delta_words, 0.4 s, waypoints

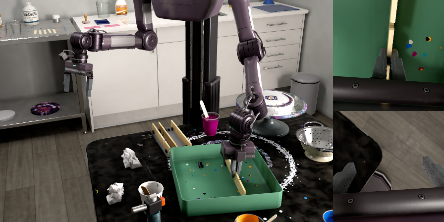R -384 584 1512, -13 97 -22, -86 0 52, 110. L 227 783 1179, -5 100 0, 99 5 11, 5. Base. Camera 819, -1 41 91, 100 2 0

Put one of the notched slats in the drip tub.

R right 0 L left 1 down 8 tipright 3 close 5 B500500500
